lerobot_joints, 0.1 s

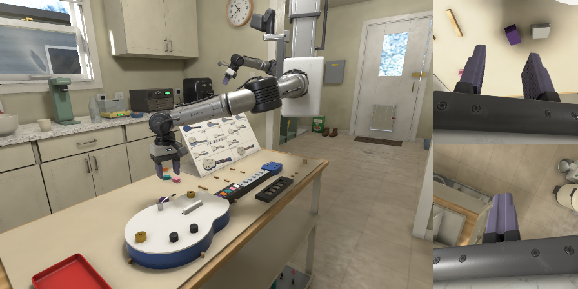R joints 135 72 -116 121 88 -76 -138, 480 -363 399, 52 2 -85, 10 -99 4, 0. L joints 84 77 -98 71 94 -76 -51, 465 657 131, 0 -1 -100, 70 71 -1, 47. Torso joints 399. Base. Camera 112 1349 436, 24 -93 -27, -97 -24 -3
{"right_j1.pos": 135.1, "right_j2.pos": 71.8, "right_j3.pos": -115.7, "right_j4.pos": 121.0, "right_j5.pos": 87.7, "right_j6.pos": -76.1, "right_j7.pos": -137.7, "right_grip.pos": 0, "left_j1.pos": 83.9, "left_j2.pos": 76.9, "left_j3.pos": -98.2, "left_j4.pos": 70.6, "left_j5.pos": 93.8, "left_j6.pos": -76.4, "left_j7.pos": -51.2, "left_grip.pos": 50, "t1.pos": 398.6, "forward.pos": 0.0, "left.pos": 0.0, "turn_left.pos": 0.0}

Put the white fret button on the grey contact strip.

{"right_j1.pos": 135.1, "right_j2.pos": 71.9, "right_j3.pos": -115.8, "right_j4.pos": 121.3, "right_j5.pos": 87.7, "right_j6.pos": -76.3, "right_j7.pos": -137.5, "right_grip.pos": 0, "left_j1.pos": 83.9, "left_j2.pos": 77.3, "left_j3.pos": -98.3, "left_j4.pos": 71.0, "left_j5.pos": 93.8, "left_j6.pos": -76.2, "left_j7.pos": -51.1, "left_grip.pos": 50, "t1.pos": 398.6, "forward.pos": 5.8, "left.pos": -3.4, "turn_left.pos": -1.4}
